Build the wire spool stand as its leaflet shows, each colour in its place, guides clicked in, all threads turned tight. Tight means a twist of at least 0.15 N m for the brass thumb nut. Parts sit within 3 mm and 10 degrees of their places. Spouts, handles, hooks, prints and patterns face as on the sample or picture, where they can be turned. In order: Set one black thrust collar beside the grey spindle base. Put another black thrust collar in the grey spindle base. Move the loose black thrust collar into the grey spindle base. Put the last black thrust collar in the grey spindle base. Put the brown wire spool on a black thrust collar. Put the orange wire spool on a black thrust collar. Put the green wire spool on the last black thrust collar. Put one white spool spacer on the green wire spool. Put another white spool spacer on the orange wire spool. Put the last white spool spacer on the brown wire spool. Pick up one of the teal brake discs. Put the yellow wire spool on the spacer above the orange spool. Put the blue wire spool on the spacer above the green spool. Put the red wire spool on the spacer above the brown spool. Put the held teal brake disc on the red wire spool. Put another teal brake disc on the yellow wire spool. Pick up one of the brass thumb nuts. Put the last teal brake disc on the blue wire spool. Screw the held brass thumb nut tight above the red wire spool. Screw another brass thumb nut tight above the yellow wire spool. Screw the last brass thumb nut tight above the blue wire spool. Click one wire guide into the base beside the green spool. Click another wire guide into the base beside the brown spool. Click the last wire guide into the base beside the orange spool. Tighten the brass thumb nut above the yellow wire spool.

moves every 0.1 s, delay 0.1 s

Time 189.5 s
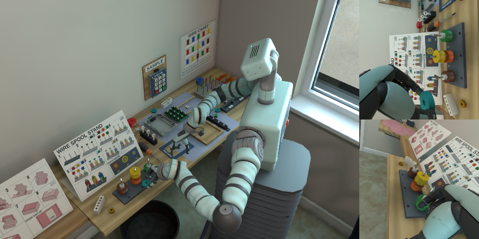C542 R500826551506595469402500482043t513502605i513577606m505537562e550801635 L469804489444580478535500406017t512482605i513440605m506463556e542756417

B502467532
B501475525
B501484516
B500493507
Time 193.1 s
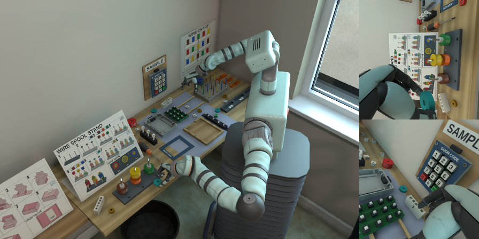C542 R513825679490595470405500531043t513502605i513577606m505537562e608756691 L477804490446580474543500410017t512482605i513440605m506463556e556756425

R516498551501507500500
R516498551500507500500
R516498551500508500500
R516499551501508500500
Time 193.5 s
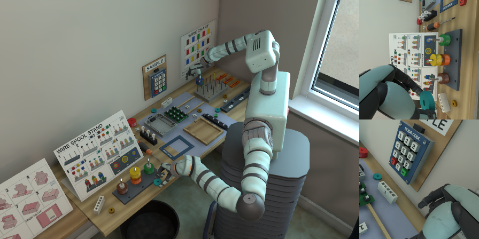C542 R520825702487595471409500542043t513502605i513577606m505537562e611752690 L477804490446580474543500410017t512482605i513440605m506463556e556756425

R517499551501507500500
R517500550501507500500
R516506549501507500500
R515514547500507500500
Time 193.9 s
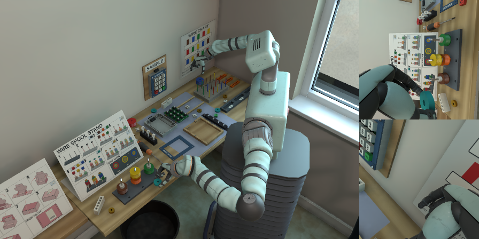C542 R527826724484595473414500551043t513502605i513577606m505537562e613759690 L477804490446580474543500410017t512482605i513440605m506463556e556756425

R512527539500506500500
R509538530501504499500
R506542518501503499500
R503540507
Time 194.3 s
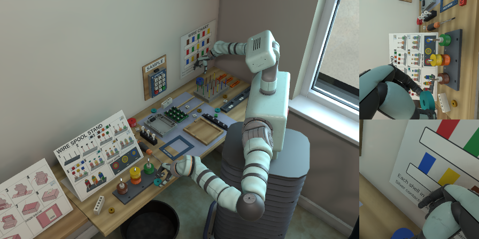C542 R531841739482595474418500557043t513502605i513577606m505537562e606776688 L477804490446580474543500410017t512482605i513440605m506463556e556756425

R501529501
R500517499
R500507499
hold
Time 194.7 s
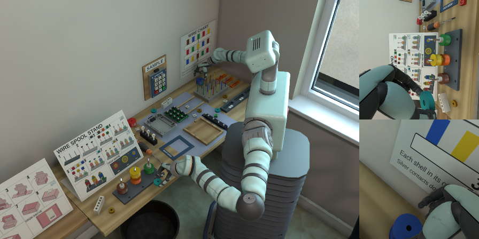C542 R531851739482595474418500557043t513502605i513577606m505537562e601783686 L477804490446580474543500410017t512482605i513440605m506463556e556756425

R500499499
hold
hold
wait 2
R501498498
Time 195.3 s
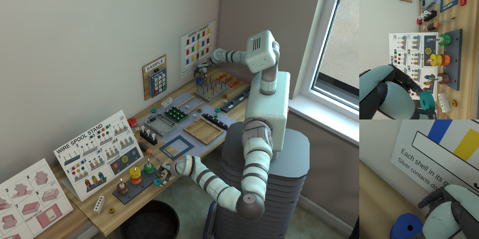C542 R531851739483595475418500557043t513502605i513577606m505537562e601783686 L477804490446580474543500410017t512482605i513440605m506463556e556756425

hold
hold
hold
R502502499
R503507499t500505500i500496500m500500499
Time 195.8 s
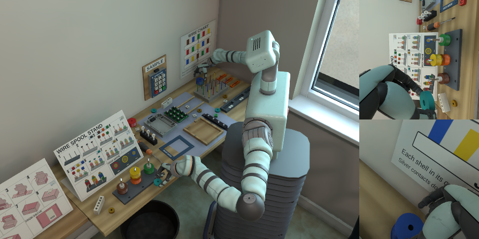C542 R531851739483595475418500557043t513502605i513577606m505537562e602783686 L477804490446580474543500410017t512482605i513440605m506463556e556756425

R502509500t500501500i500499500m501500500
R501509500t500502500i500498500
R501505499t500506500i500494500m500500499
R501501499t500503500i500497500m499500500
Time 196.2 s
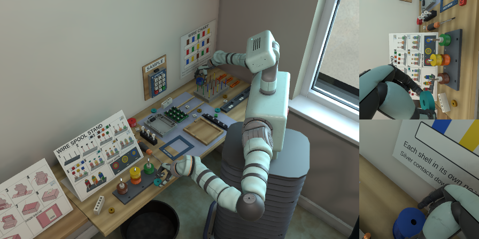C542 R532856739482595474418500557039t513504605i513574606m506537562e600786684 L477804490446580474543500410017t512482605i513440605m506463556e556756425

Rt500503500i500497500
Rt500503500i500496500m500500501
hold
Rt500503500i500496500
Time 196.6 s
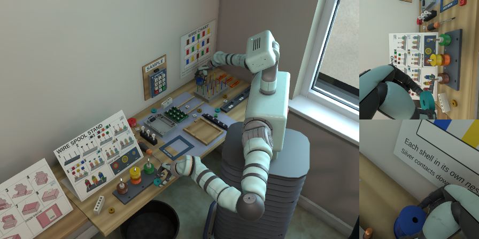C542 R532856739483595475418500557032t513509605i513569606m505537562e599786684 L477804490446580474543500410017t512482605i513440605m506463556e556756425

Rt500501500i500499500
Rt500506499i500495499m500500498
Rt501510499i501491499m500500497
R501493499t501510499i501490499
R500484499t501512499i501488499m500500497
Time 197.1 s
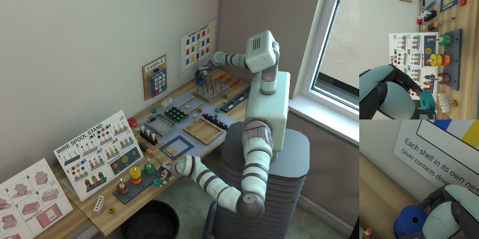C542 R532855739483595475418500557029t513510604i513568605m505537560e600786685 L477804490446580474543500410017t512482605i513440605m506463556e556756425

R501472499e513478508
R501461499m500500497
R499453495
R497449489500499501500
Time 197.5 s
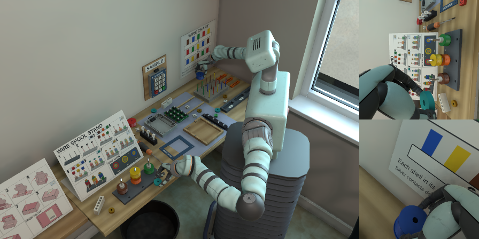C542 R531840738483595475418500557029t513510604i513567605m505537557e607774688 L477804490446580474543500410017t512482605i513440605m506463556e556755425

R493452479500497501500m500500498
R489459469500496500500
R486471460499496500500
R484481453499495500500t500512499m500500498
